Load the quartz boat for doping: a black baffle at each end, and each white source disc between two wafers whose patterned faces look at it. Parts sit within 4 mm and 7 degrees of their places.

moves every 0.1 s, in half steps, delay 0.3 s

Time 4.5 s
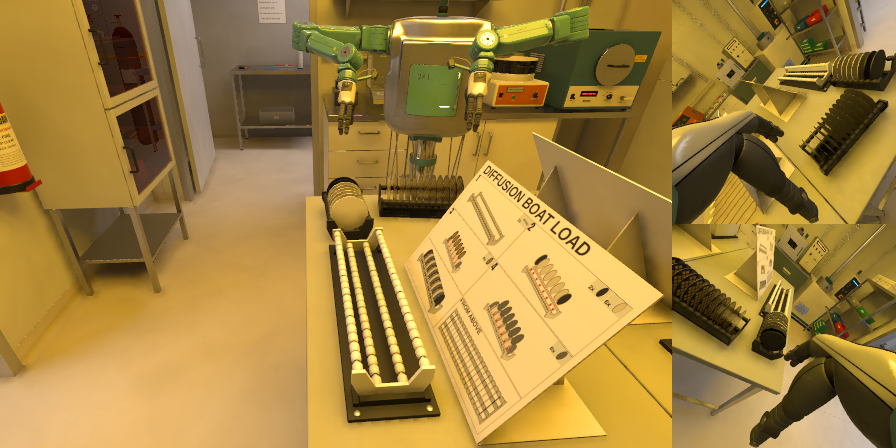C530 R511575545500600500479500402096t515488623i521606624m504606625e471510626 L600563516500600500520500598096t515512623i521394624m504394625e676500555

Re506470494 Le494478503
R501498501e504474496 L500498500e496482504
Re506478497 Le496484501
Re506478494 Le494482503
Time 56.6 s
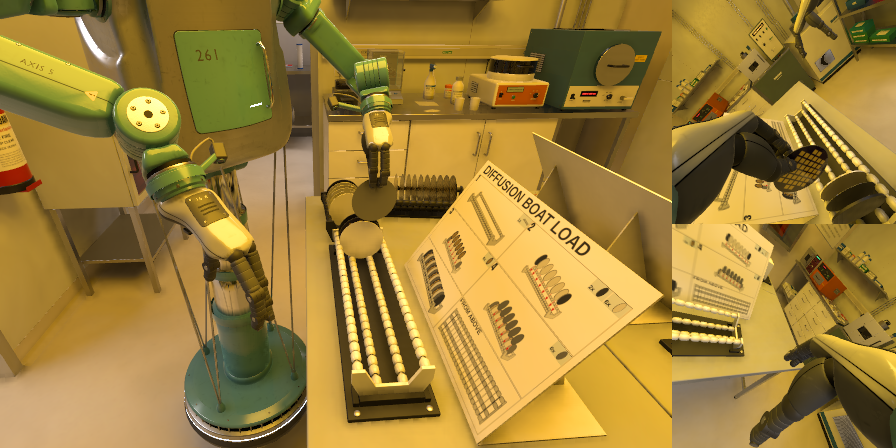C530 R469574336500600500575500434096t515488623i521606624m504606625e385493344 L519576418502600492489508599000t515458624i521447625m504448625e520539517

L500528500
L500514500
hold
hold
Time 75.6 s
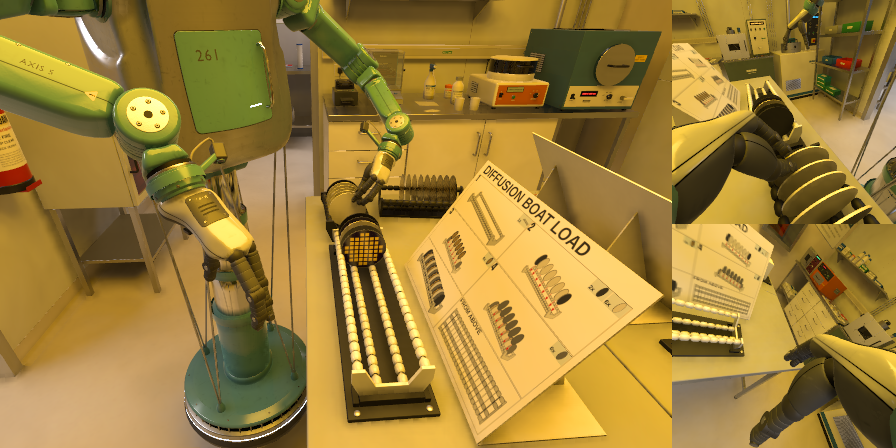C530 R469574337500600500575500434096t515488623i521606624m504606625e385493344 L516600462442581490487503599000t515459624i521447626m504446625e517528549

L511422491501500496500e527446512
L531424471501500484500
L549436450503502475500
L557448433502502469500
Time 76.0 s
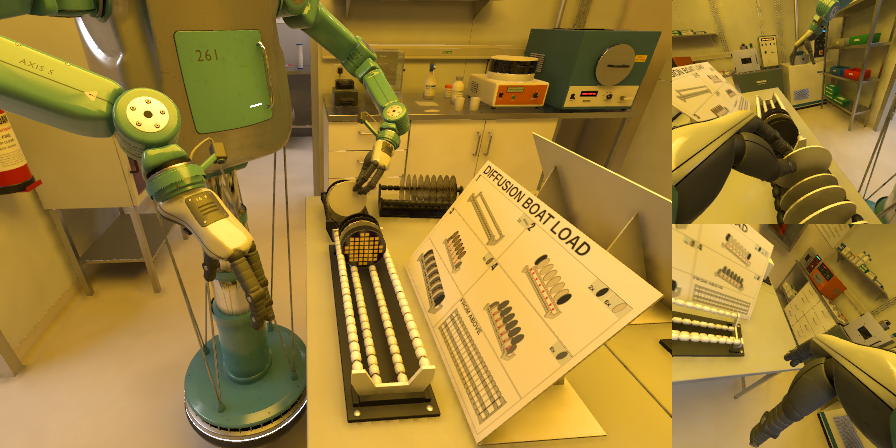C530 R469574337500600500575500434096t515488623i521606624m504606625e385493344 L517588462444582485484507599000t515459624i521447625m504446625e520519553

L551460422502502466500
L536466412502502466500
L519468404502502466500
L496468401502500463500
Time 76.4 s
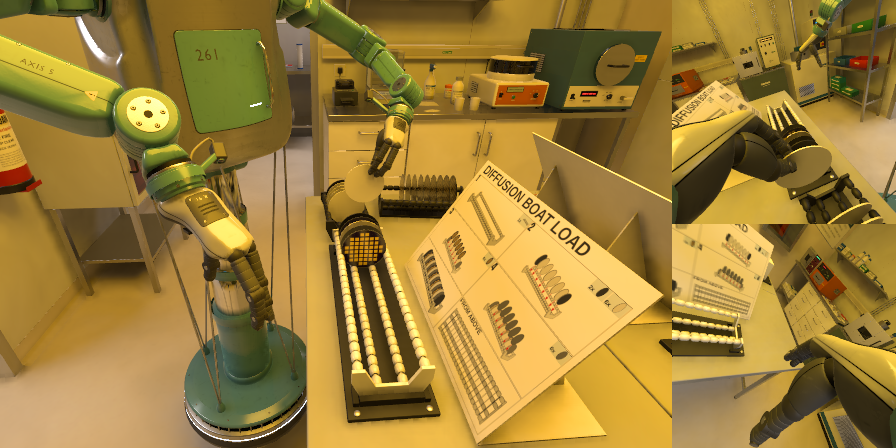C530 R469574337500600500575500434096t515488623i521606624m504606625e385493344 L528576451461591488487508599000t515459624i521447625m504446625e526518546

L476472401502500463500
L457476407502502466500
L444486412502502466500
L435504420501500467500m500504498
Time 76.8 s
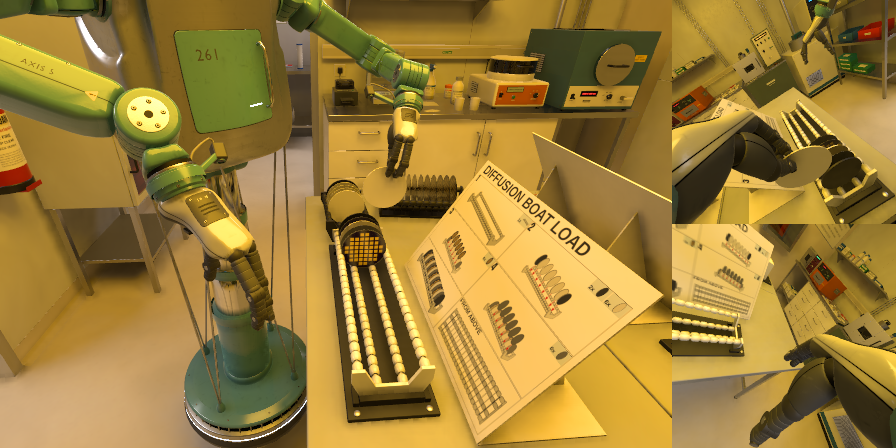C530 R469574337500600500575500434096t515488623i521606624m504606625e385493344 L531569430486599490490508599000t515459624i521447625m504446625e530525528

L436526431501500470500
L456560457500500480500
L480586483498500490500
L496588499
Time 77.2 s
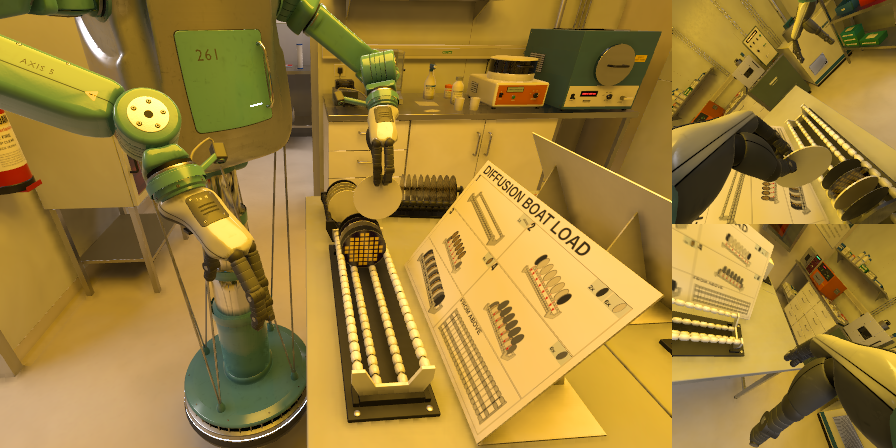C530 R469574336500600500575500434096t515488623i521606624m504606625e385493344 L519568411509599493493508599000t515459624i521447625m504446625e526534508

L500572503
L500550503
L500530500
L500514500
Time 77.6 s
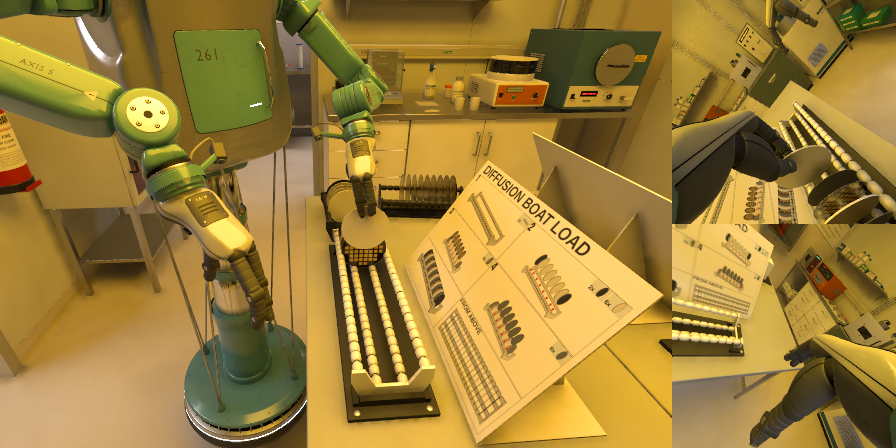C530 R469574337500600500575500434096t515488623i521606624m504606625e385493344 L516585407516598493493508599000t515459624i521447625m504446625e520540506

hold
hold
hold
L503510500504498501500
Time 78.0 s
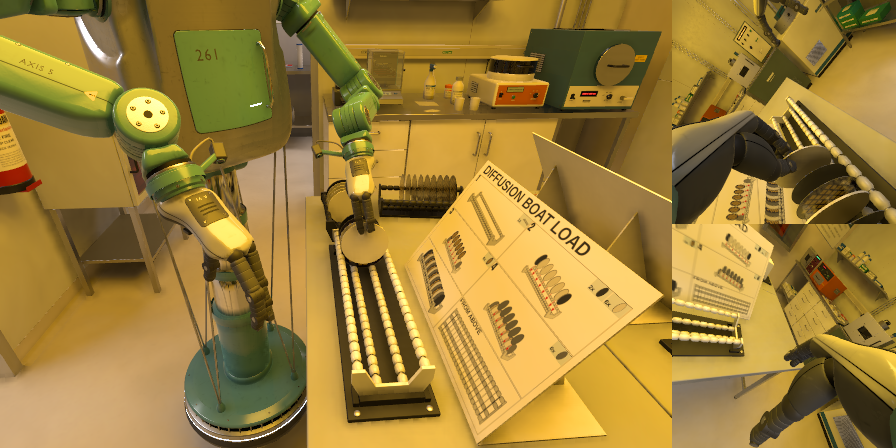C530 R469574337500600500575500434096t515488623i521606624m504606625e385493344 L515590407516598493493509599000t515459624i521447625m504446625e518542507

L506518500507494501500
L503520500506496500500
L500520500504498499500
L501520499511498500500
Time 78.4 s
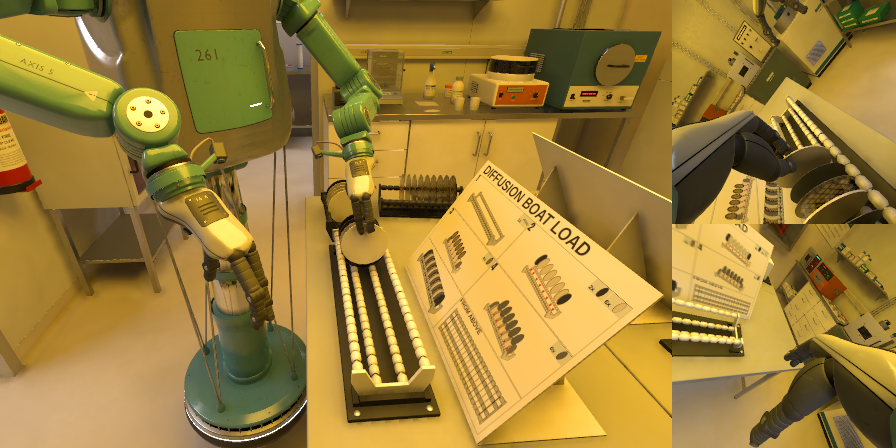C530 R469574337500600500575500434096t515488623i521606624m504606625e385493344 L516592408516599495492507599000t515459624i521447625m504446625e518542506

L500516497518498501500
L500512494523496503500
L501508496524496501500
L501504499516498501500
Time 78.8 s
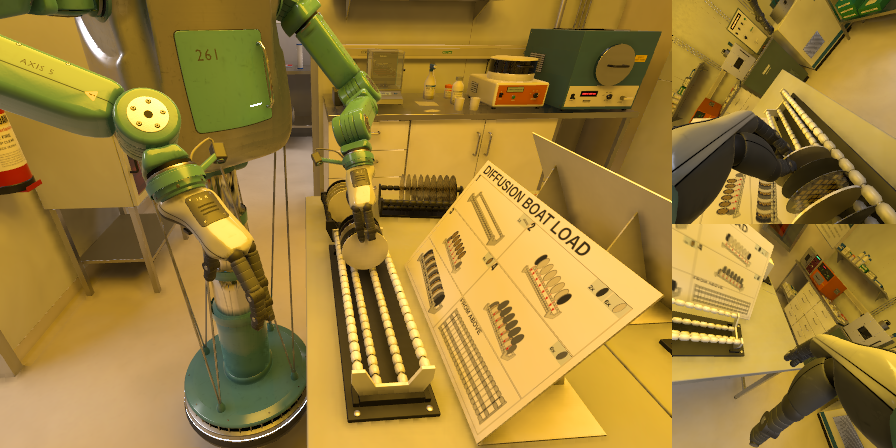C530 R469574337500600500575500434096t515488623i521606624m504606625e385493344 L516596408516599502490500599000t515459624i521447625m504446625e517542501

hold
L500500500
hold
Lt501493498i500505499m501503499
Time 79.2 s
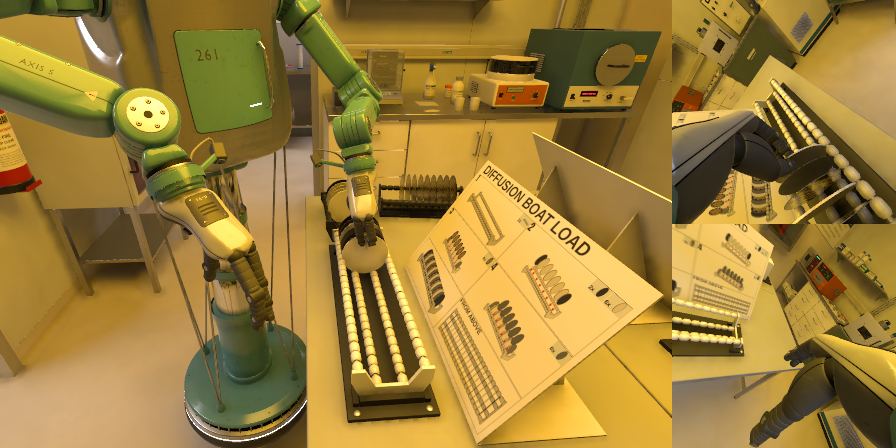C530 R469574336500600500575500434096t515488623i521606624m504606625e385493344 L516598407514598515488486598000t515460624i521447625m504447624e517541496

Lt500498499i500502499m500501499
Lt500501500i500499500m500499500
Lt500501500i500498500m499498500
Lt500501500i500498500m500498500
Lt500502500i500497500m500497500
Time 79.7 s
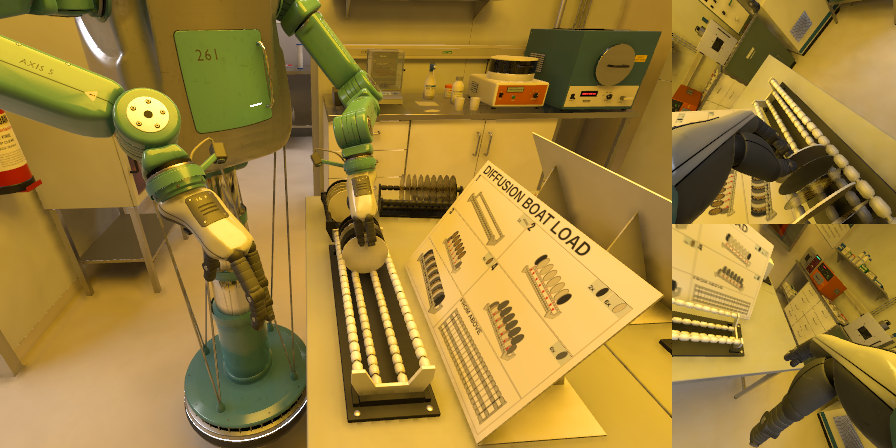C530 R469574337500600500575500434096t515488623i521606624m504606625e385493344 L516598407514598515488486598000t514461625i521447625m504446624e517541496

hold
Lm500499500
Lt500502500m500501500
L501500499
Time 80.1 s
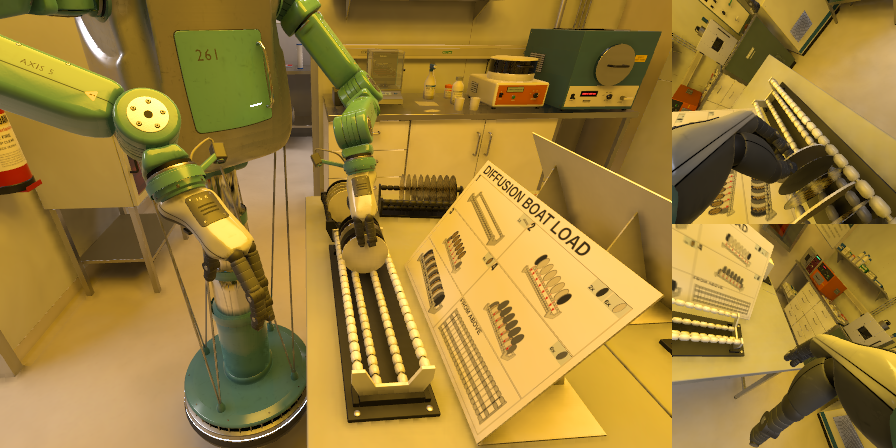C530 R469574337500600500575500434096t515488623i521606624m504606625e385493344 L516598407514598515488486598003t514462625i521444625m504444624e517541496

L500500497t500503500
hold
L499498499
L499490499
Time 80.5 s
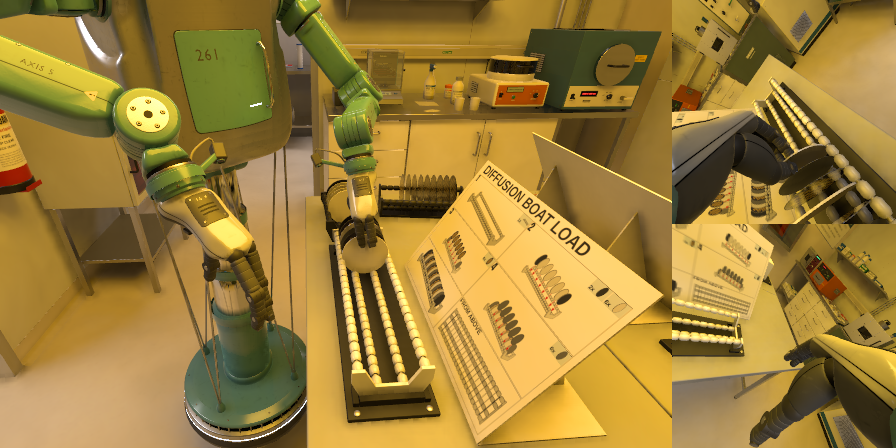C530 R469574337500600500575500434096t515488623i521606624m504606625e385493344 L516598407514598515488486598005t514463624i521443625m504444624e517541495

L497480500
L499462504500498500500m500499500e514488500
L503450511500494500500t501500500m500499501e520484505
L524452532500482500500t501499500
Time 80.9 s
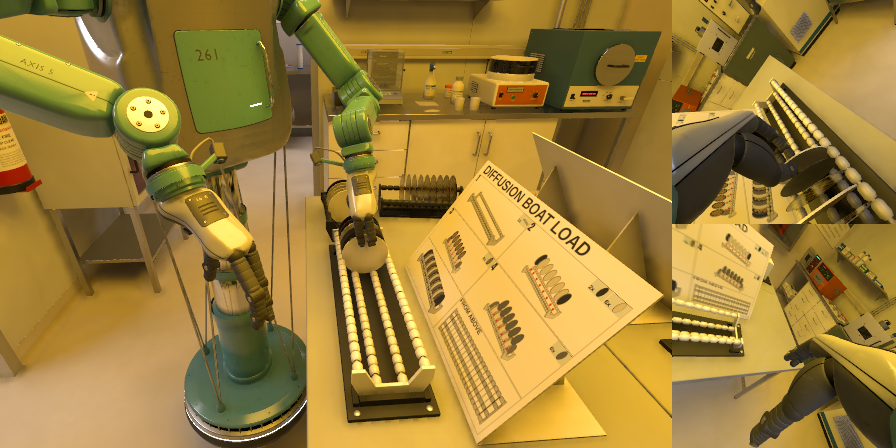C530 R469574337500600500575500434096t515488623i521606624m504606625e385493344 L516595407514598515488486598006t514465624i521443625m504444624e517541495

L550464555501470501500i500499500m500499501
L563480567501466501500
L567492569500464500500
L569498570501464499500
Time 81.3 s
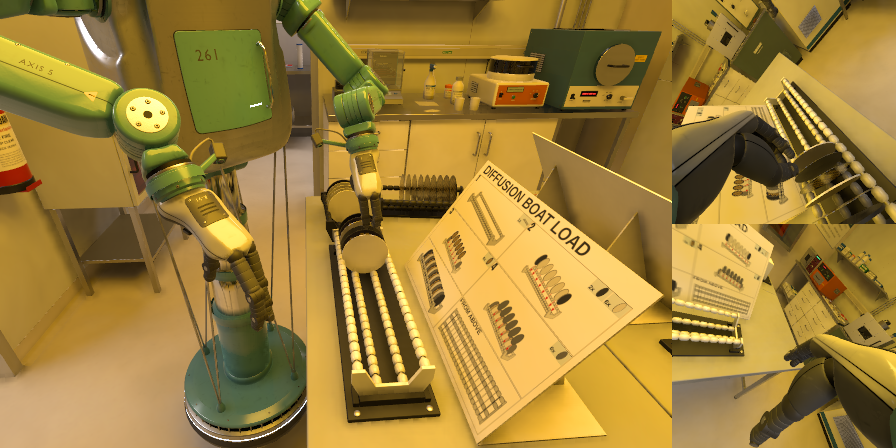C530 R469574336500600500575500434096t515488623i521606624m504606625e385493344 L521586414512598517476486596006t515464624i521443625m504443625e522538501

L569498570501464499500
L569500570500464500500
L569500570500464500500
L567498571500464500500
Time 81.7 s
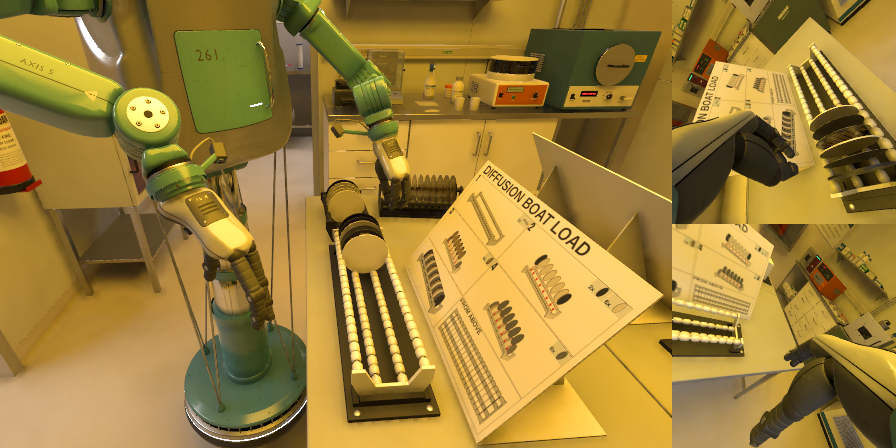C530 R469574337500600500575500434096t515488623i521606624m504606625e385493344 L535584429507598520451486586006t515464624i521442625m504443625e524536514

L567498571500464500500e509476548
L567498571501464499500
L569498573501464499500
L569500573500464500500
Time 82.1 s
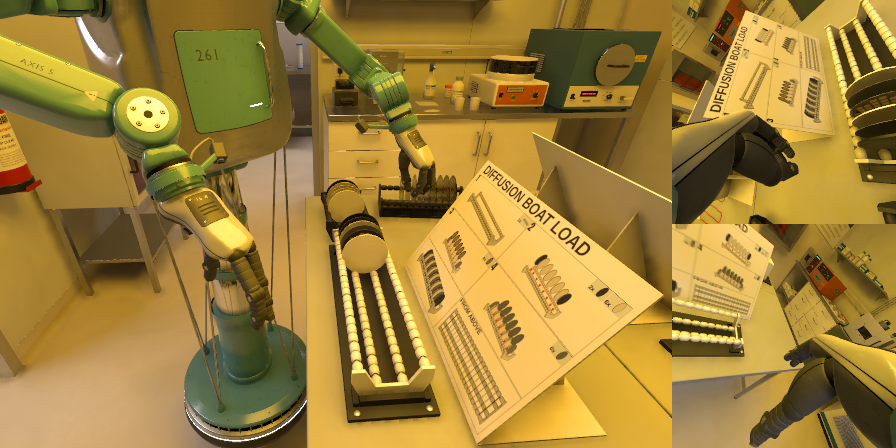C530 R469574337500600500575500434096t515488623i521606624m504606625e385493344 L550584445501598520429486569006t515464624i521442625m504443625e525532525

L567500571500466500500
L567498571500466500500
L569498573503464500500
L569498573503464500500
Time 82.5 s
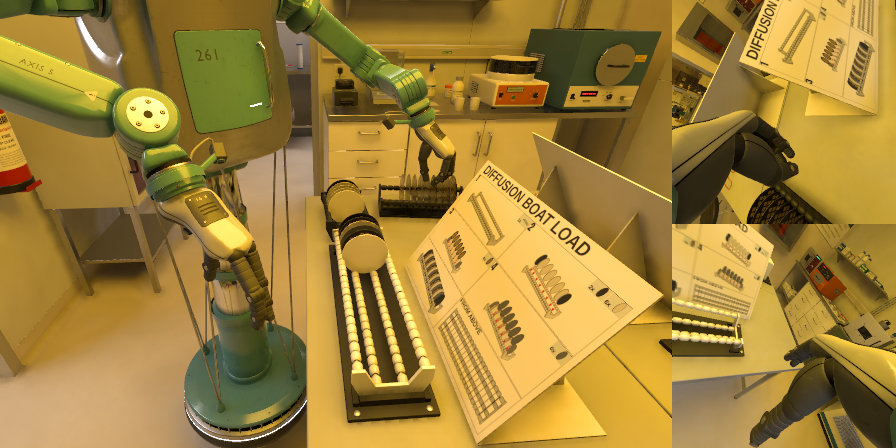C530 R469574337500600500575500434096t515488623i521606624m504606625e385493344 L564584461496598520413487548006t515464624i521442625m504443625e526528534

L566500573500464500500
L566502576499464499500e504482516
L563508573501466499500e504484510
L549524556501474499500
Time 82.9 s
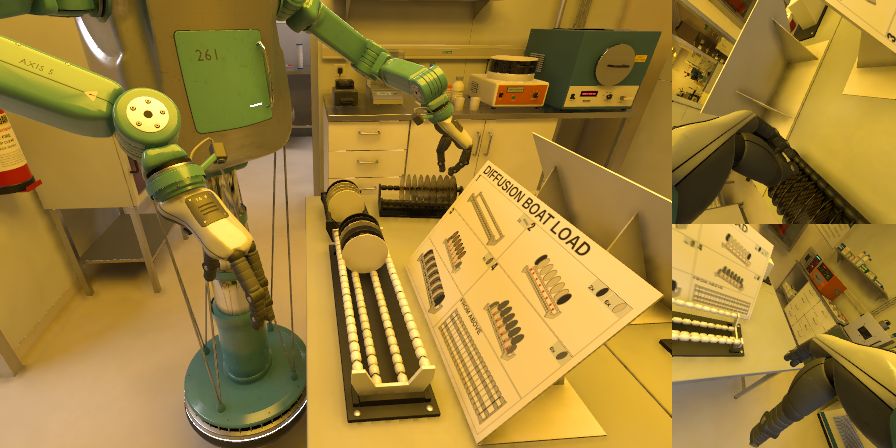C530 R469574336500600500575500434096t515488623i521606624m504606625e385493344 L579584477490598518404486523006t515464624i521442625m504443625e526524539

L529538536500486500500
L513536518500494500500
L503524508
L500512503
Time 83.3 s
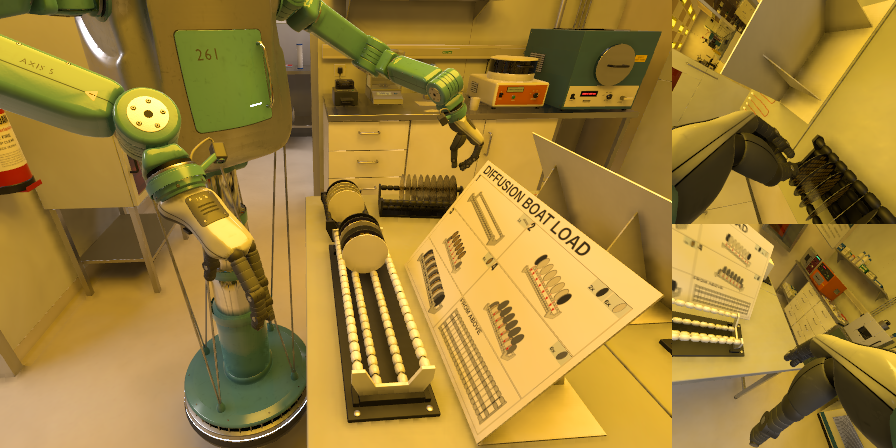C530 R469574337500600500575500434096t515488623i521606624m504606625e385493344 L589589489486598516401485504006t515464624i521442625m504443625e526523539

L500504500
hold
hold
L500512500
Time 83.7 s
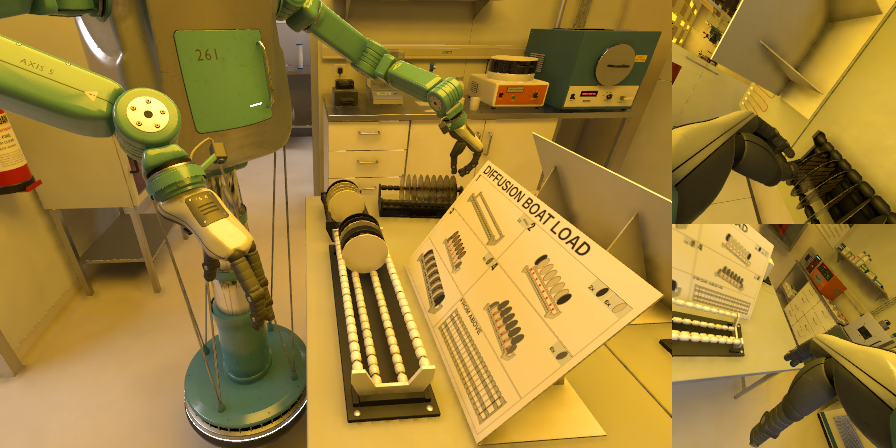C530 R469574337500600500575500434096t515488623i521606624m504606625e385493344 L590592491486598516401486503006t515464624i521442625m504443625e526524539

L500524503
L499530504
L501528504
L501522504
L499516501
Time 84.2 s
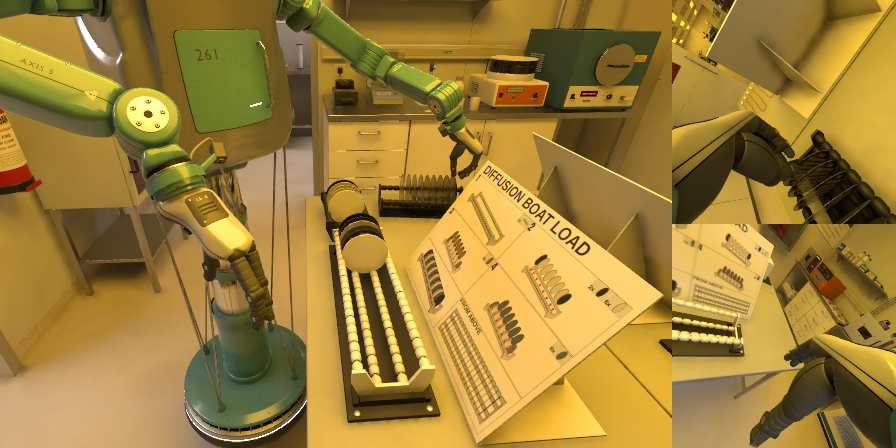C530 R469574337500600500575500434096t515488623i521606624m504606625e385493344 L590595491486598516401486503006t515464624i521442625m504443625e525526538

L499508501
hold
hold
Lt500496500i500505500m501505500
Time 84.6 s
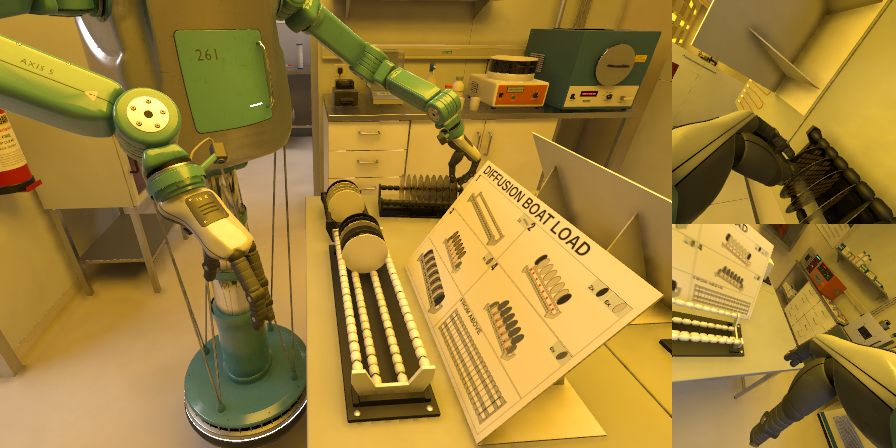C530 R469574337500600500575500434096t515488623i521606624m504606625e385493344 L590600492486598516401486503006t515464624i521442625m504443625e525527537

hold
Lt500496500i500506500m500506500
Lt500496500i500505500
L499498501500500492500t500497499i500502499m500501499
L496496501500502480500t501493497i499504497m500501498
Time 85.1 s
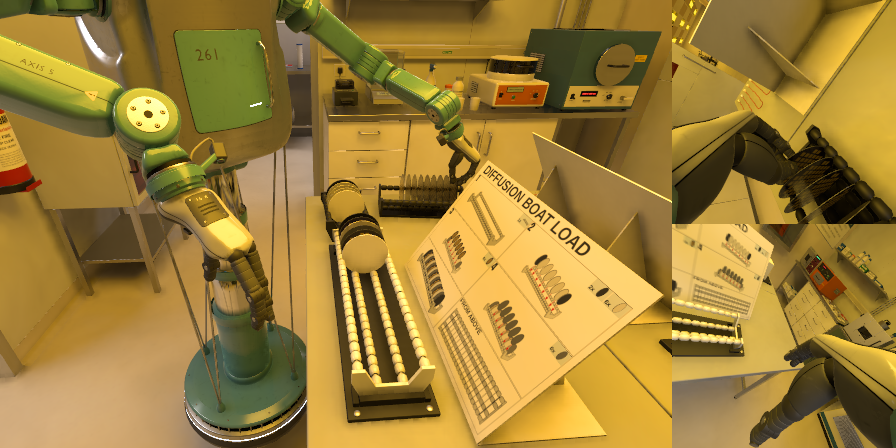C530 R469574337500600500575500434096t515488623i521606624m504606625e385493344 L590600492486598516401486503000t515461624i521446626m504447626e525527537

L493492501498504473500t501489496i499505497m500503498
L492488500498506470500t501491496
L493478499497504477500t501492497
L497464497498502490500i500506498
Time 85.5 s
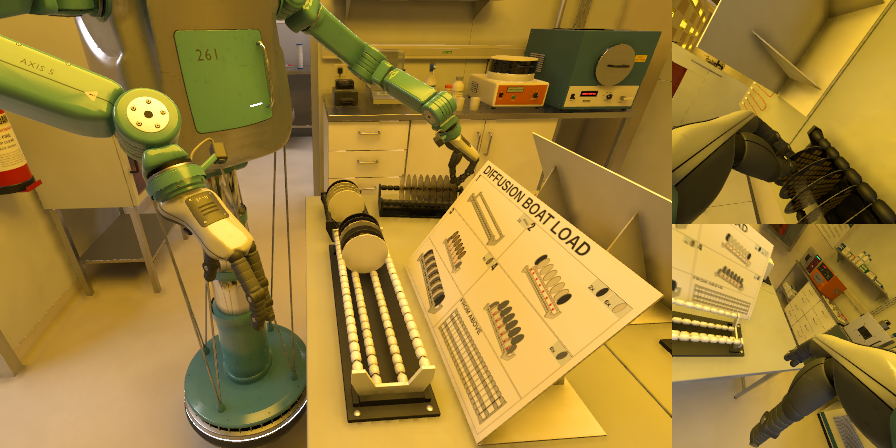C530 R469574337500600500575500434096t515488623i521606624m504606625e385493344 L589599492496599516400495504000t515460624i521448625m504447625e523527541

L501446499
L500426500
L496414490500504500500
L486412469500512500500e517460511
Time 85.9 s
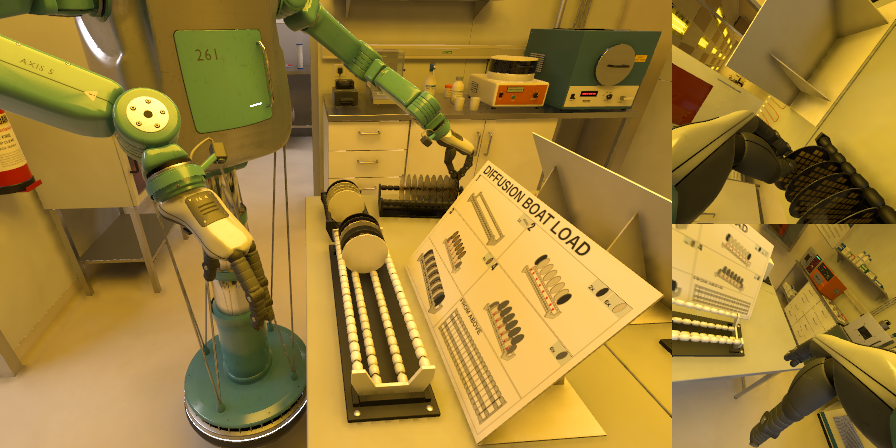C530 R469574337500600500575500434096t515488623i521606624m504606625e385493344 L589593492510598515401509507000t515459623i521448625m504448625e522524546

L475424448501520501500
L464444428501528501500
L457462416500534500500
L452476411500536500500
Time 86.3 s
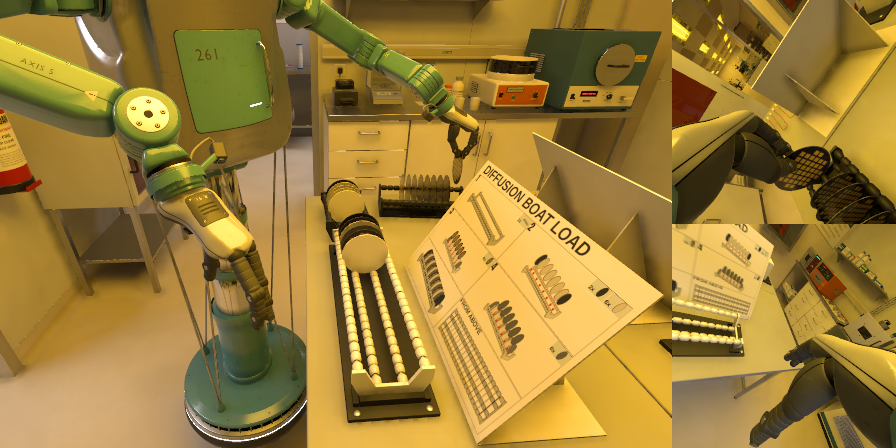C530 R469574337500600500575500434096t515488623i521606624m504606625e385493344 L587574487511598514401509513000t515459623i522448625m504448625e525516548

L450486411500536500500
L447492411499536501500
L444496414499536501500
L441496417500536500500
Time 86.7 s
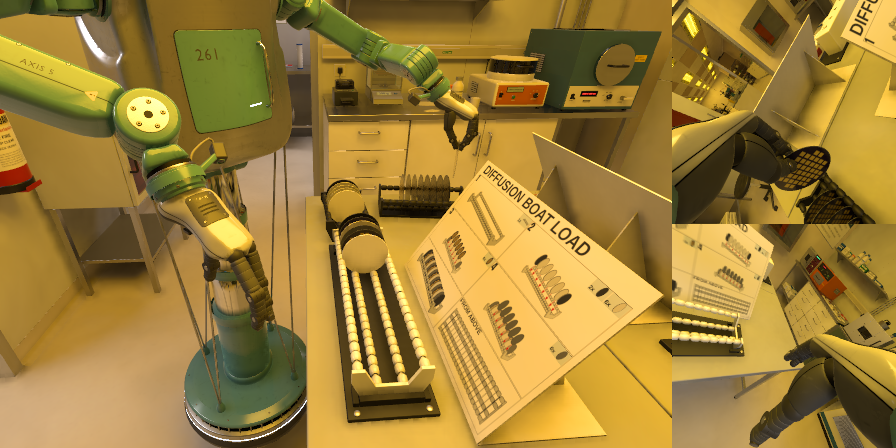C530 R469574337500600500575500434096t515488623i521606624m504606625e385493344 L578567469514598512408509537000t515459623i522448625m504448625e527520542

L440496419500536500500e507516459
L438496420500538500500t500492498m501504498
L434498422499538501500
L431498424499536501500
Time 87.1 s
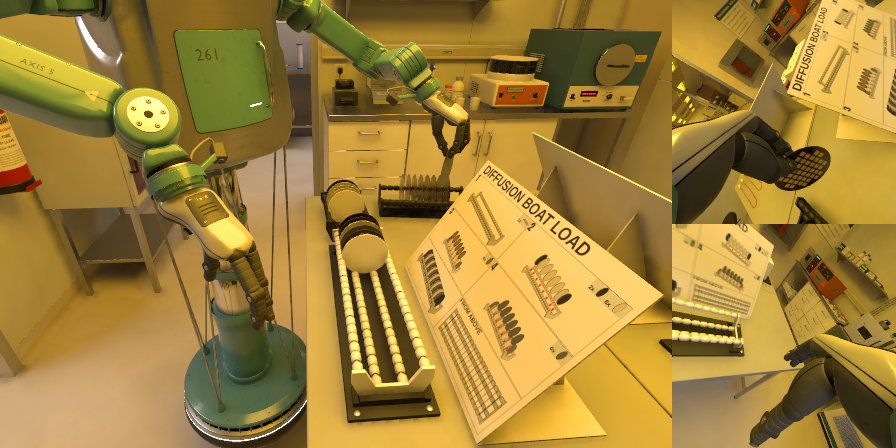C530 R469574337500600500575500434096t515488623i521606624m504606625e385493344 L565566450517598508421509561000t515459623i522448625m504448625e528525533

L430496429500536500500
L430496429500536500500
L426498430499536501500
L423498433499536501500
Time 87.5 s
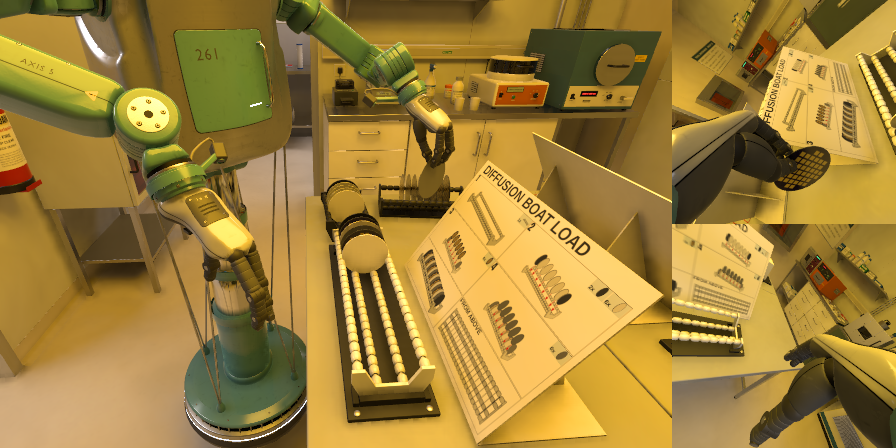C530 R469574337500600500575500434096t515488623i521606624m504606625e385493344 L551565433518598503441509580000t515459624i522448625m504448625e528529522

L423498436500536500500
L422500437500536500500e498504448
L423512441499536501500
L424530446499534501500
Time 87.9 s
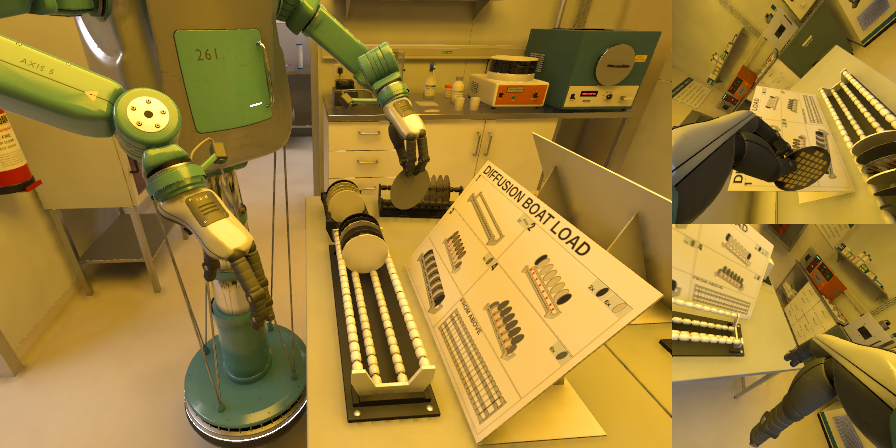C530 R469574337500600500575500434096t515488623i521606624m504606625e385493344 L535564417518598498465509593000t515459624i522448625m504448625e527532511

L442556460500526500500
L469582481500514500500
L489590494
L497580500
